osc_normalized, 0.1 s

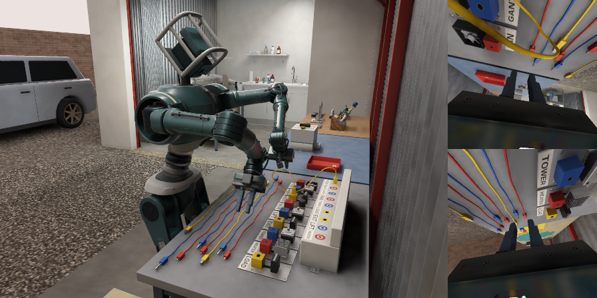R 351 -181 102, 1 -66 -75, 100 0 0, 24. L 366 311 108, 0 64 -77, -100 -2 -1, 24. Base. Camera 695 -1114 603, -39 88 -28, 91 41 1

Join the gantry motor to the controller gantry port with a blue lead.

[-0.037, -0.090, -0.074, -0.079, 0.000, 0.000, 0.57, -0.064, 0.020, -0.081, 0.085, -0.003, -0.001, 0.57, 0.000, 0.000, 0.000]
